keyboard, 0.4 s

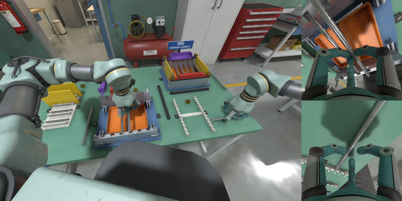R 425 509 332, 0 100 0, 16 0 -99, 30, tips 0 -23 133, 20 11 132, -19 11 132. L -115 444 327, -2 99 10, 99 0 16, 7, tips 0 14 130, 7 -8 129, -6 -8 130. Base. Camera 1334, 0 75 66, 100 0 0

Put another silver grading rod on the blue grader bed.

R> d2 f6 s1 x1 L> d1 f6 x7
